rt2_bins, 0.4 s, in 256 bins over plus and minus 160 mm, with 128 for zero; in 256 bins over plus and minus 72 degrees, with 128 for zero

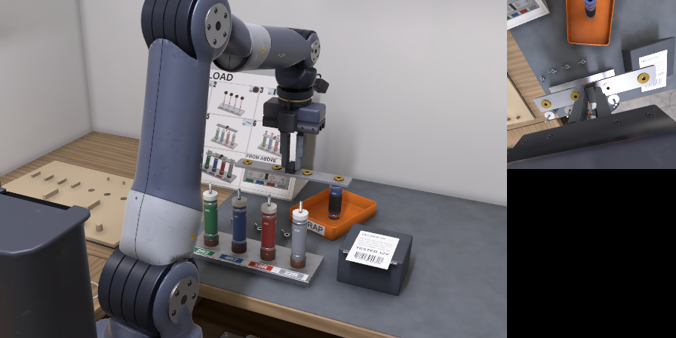R 490 -53 202, 0 0 -100, 0 -100 0, 17. Camera -504 -400 652, 84 36 -41, 40 -92 1

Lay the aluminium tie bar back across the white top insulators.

0 87 163 123 128 128 128 255
